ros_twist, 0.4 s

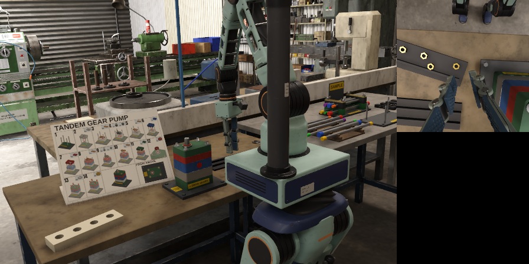R 384 -95 138, -6 -2 -100, -30 95 0, 27. Base. Camera -723 800 608, 80 -54 -27, -57 -82 -5

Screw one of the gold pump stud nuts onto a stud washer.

twist: {linear: {x: -0.007, y: -0.045, z: -0.145}, angular: {x: 0.07, y: -0.11, z: 1.00}}
gripper: {position: 0.027}
cmd_vel: {linear: {x: 0.000, y: 0.000}, angular: {z: 0.000}}
